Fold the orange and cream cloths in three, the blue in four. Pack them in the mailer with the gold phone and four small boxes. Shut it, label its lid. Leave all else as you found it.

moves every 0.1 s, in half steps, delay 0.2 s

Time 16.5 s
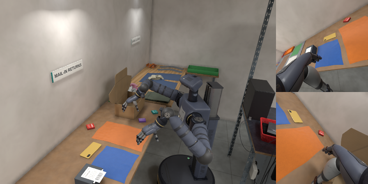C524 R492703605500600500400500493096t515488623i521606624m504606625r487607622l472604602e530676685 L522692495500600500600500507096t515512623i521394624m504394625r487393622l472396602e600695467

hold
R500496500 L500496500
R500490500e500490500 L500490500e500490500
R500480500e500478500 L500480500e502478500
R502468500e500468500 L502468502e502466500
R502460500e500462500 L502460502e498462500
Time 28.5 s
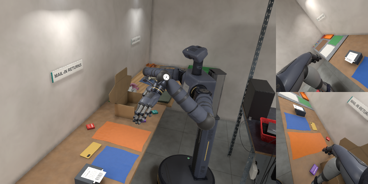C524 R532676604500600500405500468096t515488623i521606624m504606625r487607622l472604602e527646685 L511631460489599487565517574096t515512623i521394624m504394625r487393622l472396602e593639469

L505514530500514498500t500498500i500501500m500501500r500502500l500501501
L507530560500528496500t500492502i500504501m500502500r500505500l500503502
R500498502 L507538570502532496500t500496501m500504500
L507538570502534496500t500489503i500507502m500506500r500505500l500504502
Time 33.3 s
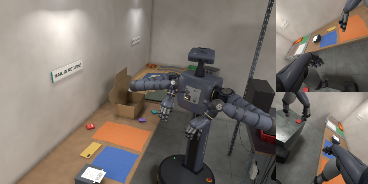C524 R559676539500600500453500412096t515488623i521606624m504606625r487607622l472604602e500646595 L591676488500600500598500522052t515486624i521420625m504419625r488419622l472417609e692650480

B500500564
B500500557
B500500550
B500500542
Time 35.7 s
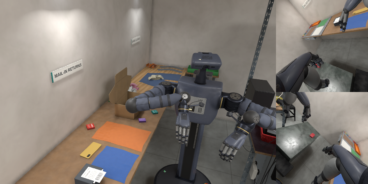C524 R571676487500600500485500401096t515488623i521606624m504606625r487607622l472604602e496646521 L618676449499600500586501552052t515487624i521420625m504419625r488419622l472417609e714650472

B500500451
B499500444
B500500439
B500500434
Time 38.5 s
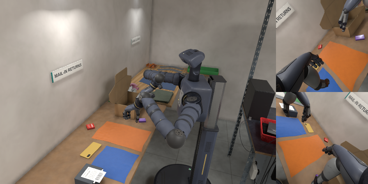C524 R519676586500600500401500485096t515488623i521606624m504606625r487607622l472604602e529646667 L497676530500600500575500434052t515487624i521420625m504419625r488419622l472417609e550650445

R504522494t500501501i500499501m500498500r500498500l500499501e500498498 L506522498m500501500r500501500
R506542490t500504501i500498501m500499500r500494500l500496502 L510544498t500499500r500502500l500501500
R506552488t500514503i500493502m500496500r500494500e498504492 L514552498500502500500t500494500i500503500
R506552486t500508501i500492501m500493500r500495500l500496502 L512550498t500499500i500501500l500501500
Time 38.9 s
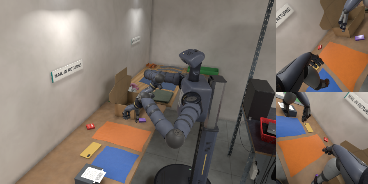C524 R519678586500600500401500485096t515488623i521605624m504606625r487606622l472604602e529646667 L497678530500600500575501434052t515486624i521420625m504419625r488419622l472417609e551650444

R506550488t500506500i500494500m500490500r500495500l500495503 L512552498t500495500i500503500m500502500l500501500
R508552488t500501499i500493499r500495500 L512552498t500501500i500501500m499500500r500501500l500501500
R508552488t500503499i500497499m500495500r500495500l501495503 L512552498500502500500m500502500
R506550488t500505500i500495500m500495500r500495500 L512550498t499500500m500501500r500502500l500501500
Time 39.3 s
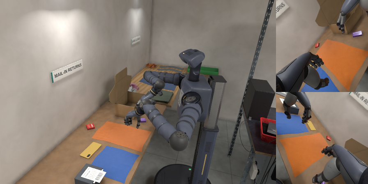C524 R521689583500600500401500485084t515499625i521596626m504599625r488599622l472599605e528649665 L500689530500600500574500433048t515484624i521422625m504420625r488421622l472419609e555652442

R506550488t500506500i500494500m500495500r500495500l500496501 L512550498t500501500m500502500
R506550488t500506500i500494500m500492500r500492500l500495502 L512552498500502500500t500499500m500501500l500502500
R506552488t500505500i500494500m500495500r500495500l500494501 L512552498i500501500m500501500
R506552488t500505500i500494500m500492500r500492500e500526488 L512552498r500501500
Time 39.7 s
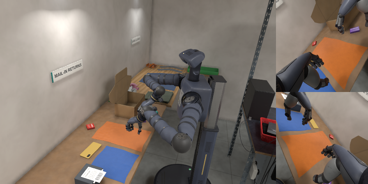C524 R522702580500600500401500485071t515504624i521589625m504591625r488592622l473591609e528659662 L503702529500600500574500432046t515484624i521423625m504422625r488422622l472420609e559654441

R508550488t500505500i500494500m500495500r500495500l500497500 L512550498t500495500i500503500m500502500
R506550488t500508500i500494500m500492500r500492500l499497500 L512550498t500499500i500501500m500501500r500502500l500501500
R506550488t500505500i500495500m500495500r500495500l500496500 L510550498500502500500t500495500i500503500m500502500
R506552488t500504500i500495500m500495500r500495500l500496500 L510552498t500501500i501500500m500501500
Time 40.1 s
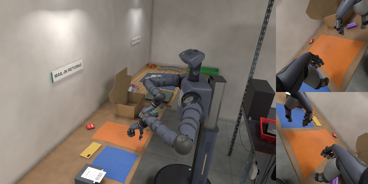C524 R523712577500600500401500485059t515509624i521583625m504584625r488584622l473585609e528663660 L505712529500600500573500432044t515482624i521424625m504423625r488423622l472421609e560656441

R504550492t500504500i500496500m500496500r500496500l500497500 L508550498i500499500
R502548498t500504500i500497500l500497500e508522496 L504550500i500499500
R500548502m500499500r500498500l500497500e508518502 L500548502
R500546502t500511498i500494499m500497499e508520502 L500544502
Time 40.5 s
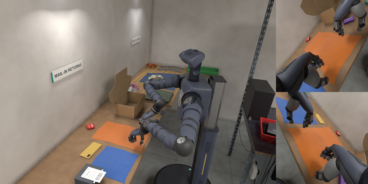C524 R524723575500600500401500485047t515515624i521577625m504577625r488578622l473581610e529670657 L507723528500600500572500431041t515480624i521425625m504425625r488424622l472422609e561659441

R500530502t500502500i500499500m500499500e506514502 L500528500
Rt500508499i500496500m500497500 L500510500
Rt500495501i500503501m500501501
Rm500501500
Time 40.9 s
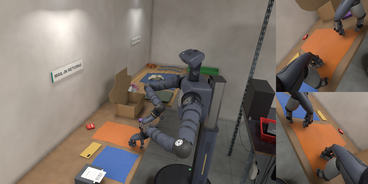C524 R524732575500600500401500485036t515522624i521573625m504575625r488576622l473578610e531674657 L507732528500600500573500431042t515481624i521425625m504425625r488424622l472422609e561663442

R500500500
L500502500
R500502500 L500504500
R500504500 L500506500
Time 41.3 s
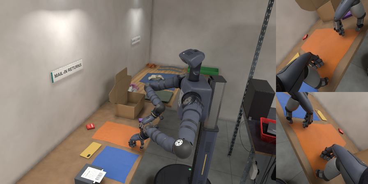C524 R524732575500600500401500485042t515519624i521575626m504575625r488576622l473578610e531674657 L507732528500600500573500431042t515481624i521425625m504425625r488424622l472422609e561663442

L500504500
L500504500
R500502500
hold
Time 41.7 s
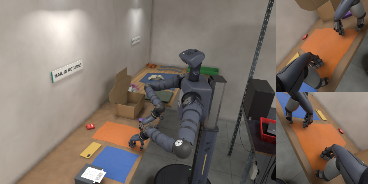C524 R524732575500600500401500485042t515518624i521575626m504575625r488576622l473578610e531674657 L507733528500600500573500431042t515481624i521425625m504425625r488424622l472422609e561663442

R500502500 Lm500499500
R500502500
R500504500
hold
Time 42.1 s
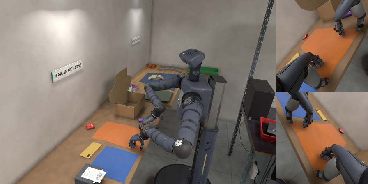C524 R524733575500600500401500485042t515518624i521575626m504575625r488576622l473578610e531675657 L507733528500600500573500431042t515482624i521425625m504425625r488424622l472422609e560663442

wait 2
Rt500504500i500498500m500499500r500493500l500494500 Lt500496500i500502500m500501500r500506500l500506500
R500504500t501510499i500494499m500498500 Lt501490498i500505499m500502499
Rt501516497i500491498m500496499 Lt501483497i500508499m500504499
Rt501515497i500491498m500496499r500497500l500497500 Lt501484497i500508499m500504499r500502500l500503500
Rt501514497i500492499m500495499r500497500l500497500 Lt501485496i500509498m500506499r500502500l500503500
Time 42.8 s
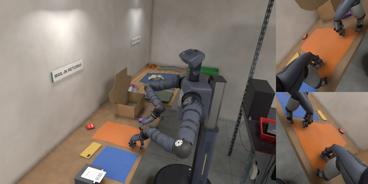C524 R524733575500600500401500485031t516526624i521571625m504574625r488570622l473572610e531675657 L507733528500600500573500431031t515474623i521429625m504427624r488430622l472427609e560663442

Rt500506499i500496500r500497500l500496500 Lt501492498i500507499m500505500r500504500l500504500
Rt500500501m500496500r500496500l500496500 Lt499514503i500496501m500499501r500498500l501497500
R500500500t499496502i500500501r500496500l500496500 L500500500t499517504i500492502m500497502
Rt499497501m500497500r500496500l500496500 Li500491502m500496502
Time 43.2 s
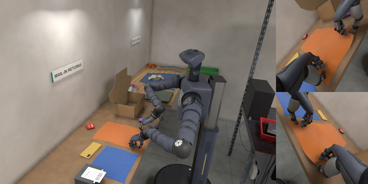C524 R524733575500600500401500485014t516537621i521564624m504569624r488566622l472568610e531675657 L507733528500600500573500431014t516463621i521436624m504432624r488433622l472430609e560664442

Rt500499500i500499500 Li500493501l500499500
Rt500501500i500498500m500497501r500498500l500497500 Lt500504501
Lt500504501i500495501m500498501
Rr500499500
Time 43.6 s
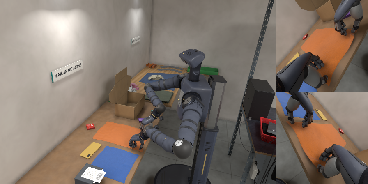C524 R524733575500600500401500485015t516535622i521563624m504566624r488562622l472564610e531675657 L507733528500600500573501431032t515476624i521428625m504430625r488429622l473426609e561663442

Rt500499501r500498500l500498500 Li500498501m499497501
Rm500499500r500498500
R500502500500500504500t500498501i500501500l500499500 L500504500502500502500i500499500m499498500
R502504500498500508500t500496501i500503501m500501500r500503500l500503500 L500506498506500506500
